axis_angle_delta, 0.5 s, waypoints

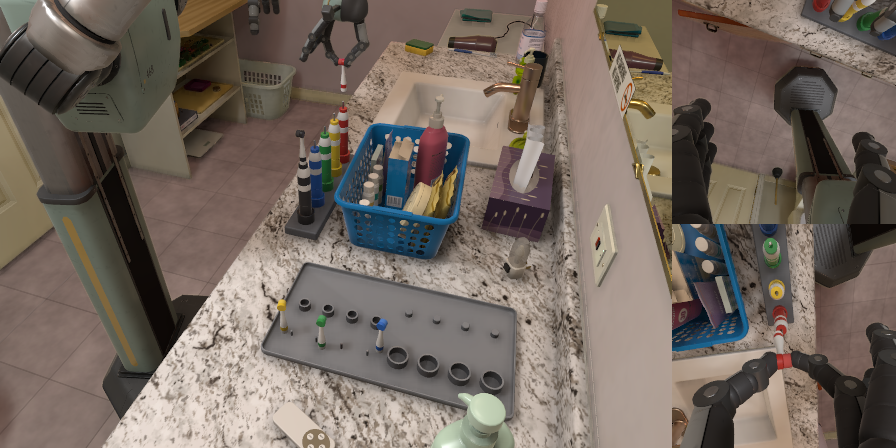R 489 119 287, -6 1 -100, -95 29 6, 6, tips 0 -13 144, 23 81 144, 0 12 146, -23 86 142. L 300 209 345, 0 0 -100, 0 -100 0, 126, tips 0 76 145, 23 -74 147, 0 -74 147, -23 -74 147. Base. Camera 539 -893 670, -5 76 -64, 100 6 0

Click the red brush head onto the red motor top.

right position: -0.1 1.6 -2.4; rotation: 0.24 0.00 0.97 1.6; gripper: 0.0; thumb: 0.0 2.8 -1.7; index: 0.0 0.0 0.0; middle: 0.0 -4.2 -3.1; ring: 0.0 0.4 -0.3
left position: 0.1 -0.2 0.0; rotation: 0.94 -0.30 -0.16 0.1
base: 0.0 0.0 0.0
